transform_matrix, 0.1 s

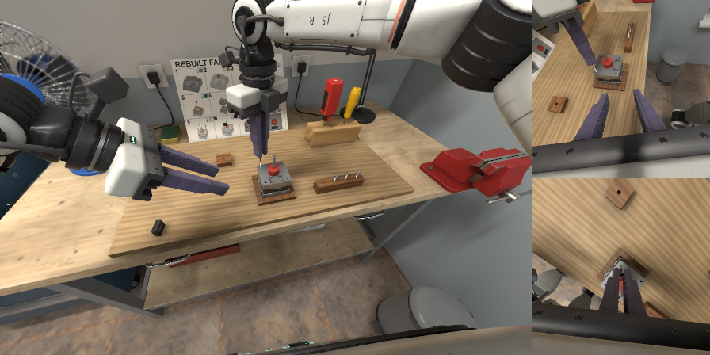R 527 -42 1044, 0 0 -100, 59 -81 0, 8. L 408 60 1069, 27 -66 -71, -93 -38 0, 47. Base. Camera 150 -10 1331, 69 -9 -72, -12 -99 0
right matrix: 0.805 0.593 -0.002 0.527 0.593 -0.805 0.000 -0.042 -0.002 -0.001 -1.000 1.044; gripper: 0.008
left matrix: 0.265 -0.927 0.266 0.408 -0.655 -0.376 -0.655 0.060 0.707 0.000 -0.707 1.069; gripper: 0.047
base: 0.000 0.000 0.000

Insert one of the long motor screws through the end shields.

right matrix: 0.805 0.594 -0.001 0.526 0.594 -0.805 0.000 -0.041 -0.001 -0.001 -1.000 1.042; gripper: 0.000
left matrix: 0.265 -0.927 0.266 0.408 -0.655 -0.376 -0.655 0.060 0.708 -0.001 -0.707 1.070
